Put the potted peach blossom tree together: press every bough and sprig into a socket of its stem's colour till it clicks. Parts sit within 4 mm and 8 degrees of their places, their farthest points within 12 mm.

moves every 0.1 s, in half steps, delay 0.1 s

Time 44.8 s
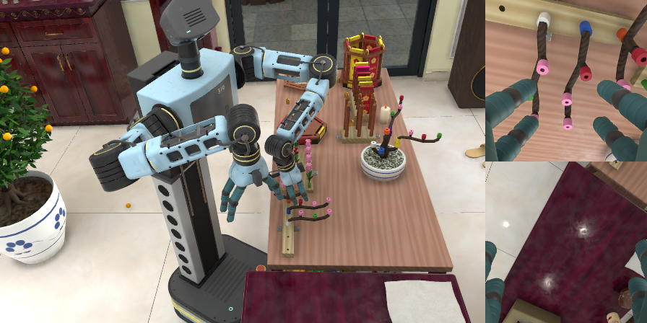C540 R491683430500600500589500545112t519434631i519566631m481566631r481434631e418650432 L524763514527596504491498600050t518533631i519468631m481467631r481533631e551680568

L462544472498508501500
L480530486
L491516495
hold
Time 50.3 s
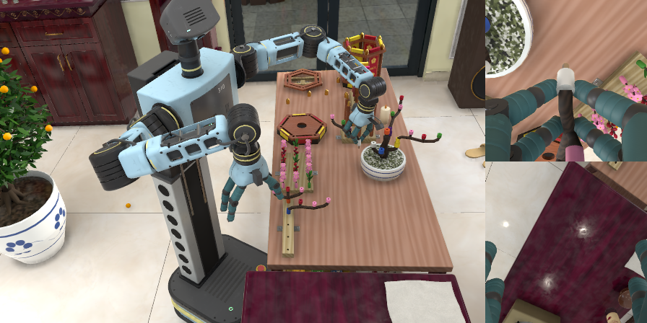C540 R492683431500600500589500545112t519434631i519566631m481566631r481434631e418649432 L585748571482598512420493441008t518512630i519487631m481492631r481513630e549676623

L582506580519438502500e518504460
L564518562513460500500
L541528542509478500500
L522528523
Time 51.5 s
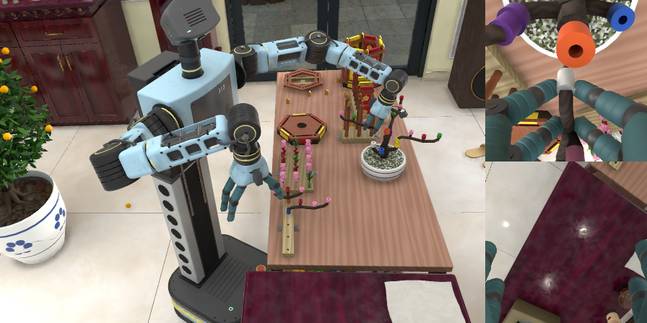C540 R492683431500600500589500545112t519434631i519566631m481566631r481434631e418650432 L602752587474596514452500412009t518512631i519487631m481492631r481513630e552679616

hold
L495496498
hold
L497498499
hold
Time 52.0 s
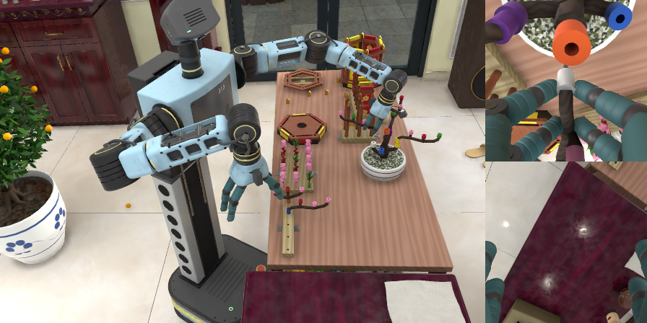C540 R492683431500600500589500545112t519434631i519566631m481566631r481434631e418650432 L602752587474596514452500412009t518512631i519487631m481492631r481513630e552679616

hold
L498504501502504504500
L498508501501508506500
L498510501501508506500
L498512501502506504500
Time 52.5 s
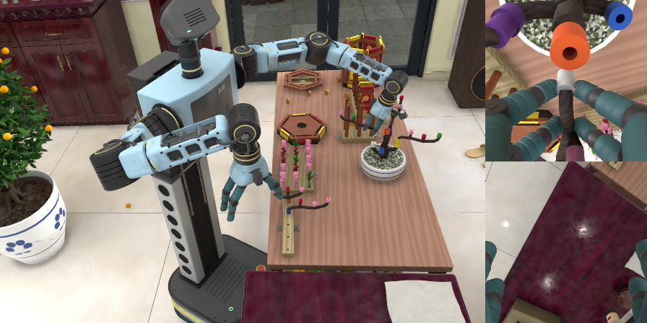C540 R492683431500600500589500545112t519434631i519566631m481566631r481434631e418650432 L602753586472595515449499414009t518512631i519487631m481492631r481513630e552679614

L496518502
L496520500
L496518500
L498512501
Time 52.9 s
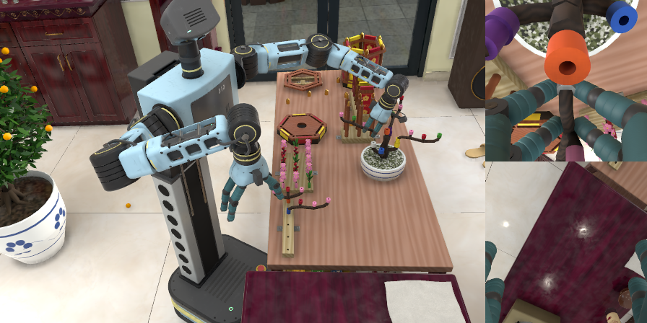C540 R492683431500600500589500545112t519434631i519566631m481566631r481434631e418650432 L602756587472595516448499414009t518512631i519487631m481492631r481513630e553680613

L498514501
L498516501
L498514501
hold
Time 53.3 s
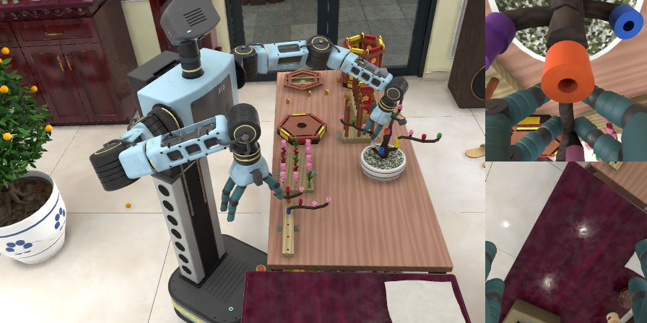C540 R492683431500600500589500545112t519434631i519566631m481566631r481434631e418650432 L602759587472595516448499414009t518512631i519487631m481492631r481513630e553682612

hold
hold
hold
L496512500
L496524500501500502500
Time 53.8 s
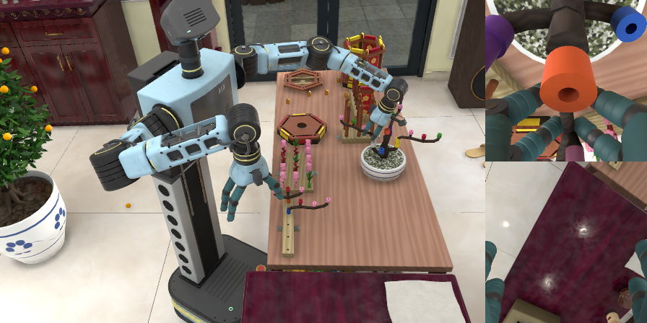C540 R492683431500600500589500545112t519434631i519566631m481566631r481434631e418650432 L602760587472595516448499415009t518512631i519487631m481492631r481513630e553682611

L496528500502500504500
L496522502502500504500
L496520502503500505500t501483492i500527485m500523487r500477489
L496524502t501481490i500530482m500525484r500475486
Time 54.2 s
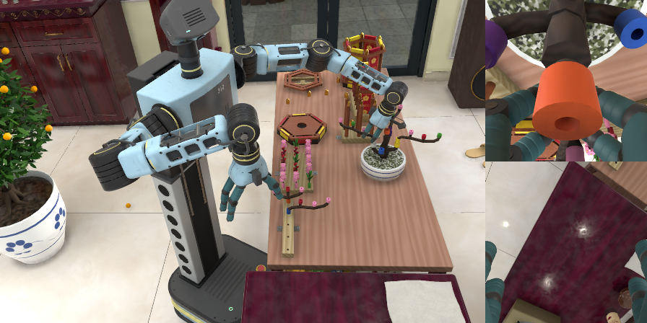C540 R491682431500600500589500545112t519434631i519566631m481566631r481434631e418650432 L602762587471594517448499414008t518512630i519487631m481492631r481513630e553684610

L496526502503500505500t501479489i500532481m500529481r500471484
L497528504503500505500m500529480
L497528504504500507500t500480490r500472484
L497530504
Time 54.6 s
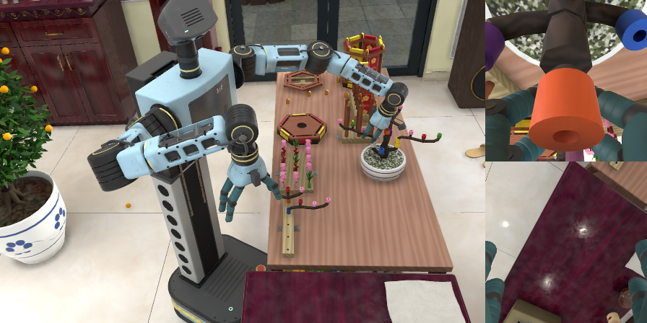C540 R491683430500600500589500545112t519434631i519566631m481566631r481434631e418650432 L601763587469593518449499414007t518511629i519487630m481492630r481513630e554686606

hold
L495528504
L497518504500502500500
L499506503498502496500
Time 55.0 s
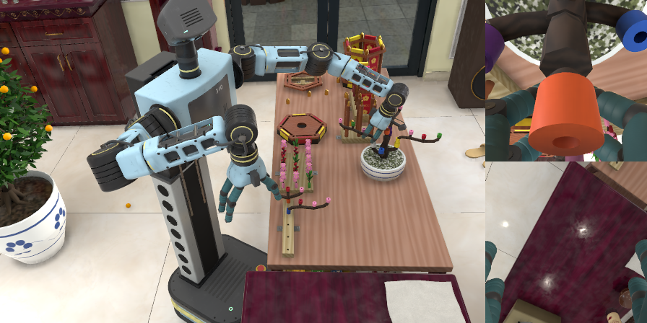C540 R490683430500600500589500545112t519434631i519566631m481566631r481434631e418650432 L601763587469593518449499414007t518511629i519487630m481492630r481512629e554686606

L498500501496500495500
L498494501496500495500
L498494501
L498494501
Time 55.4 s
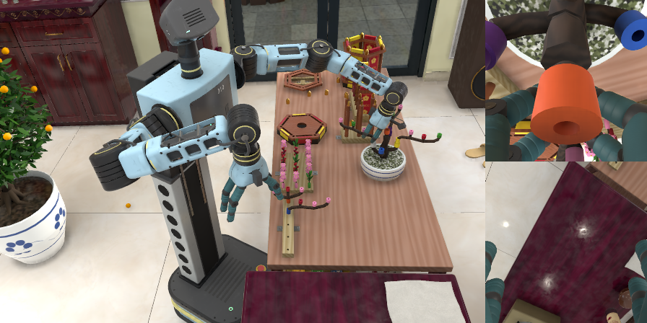C540 R492683431500600500589500545112t519434631i519566631m481566631r481434631e418650432 L602763587471594516448499414008t518511630i519487631m481492630r481513629e553684610

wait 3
Lt500489495i500517492m500516492r500485493
Lt500499500i500499500m500499500r500499500
Lt500502500i500498500m500498500r500502500
Lt500504500i500496500m500496500r500504500
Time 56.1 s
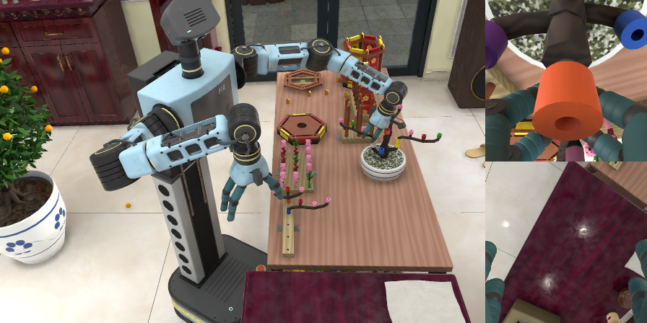C540 R492682431500600500589500545112t519434631i519566631m481566631r481434631e418650432 L602762587471594516448499414010t518512630i519486631m481492630r481514630e553684611

Lt500511500i500490500m500486500r500511500
Lt500522500i500481499m500475499r500522500
Lt500517501i500484500m500479500r500516501
Li500490500m500487500r500509501
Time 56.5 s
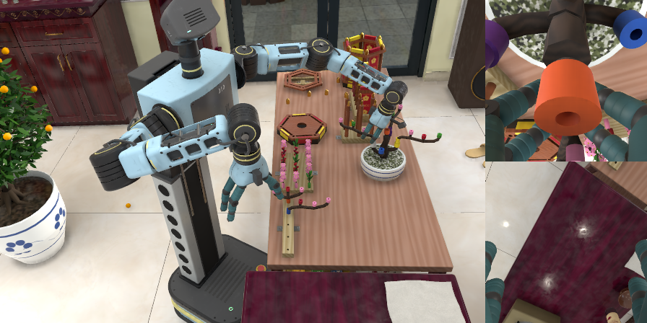C540 R492682431500600500589500545112t519434631i519566631m481566631r481434631e418650432 L602762587472595516448499414030t518523631i519477631m481480631r481524630e553684611

hold
hold
L500488500
L505470497e503486492
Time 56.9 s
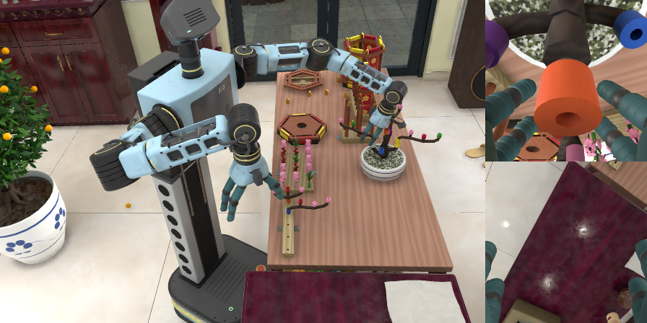C540 R492682431500600500589500545112t519434631i519566631m481566631r481434631e418650432 L602762587472595516448499414050t518533631i519467631m481467631r481533631e553684611

L512446492e506476486
L519420489
L519402489
L513392491
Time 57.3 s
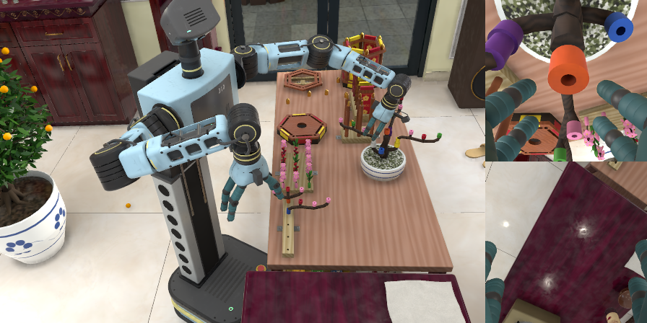C540 R492682431500600500589500545112t519434631i519566631m481566631r481434631e418650432 L605751585472595516448499414050t518533631i519467631m481467631r481533631e554679610

L508394494
L504402498
L500418500
L498436501
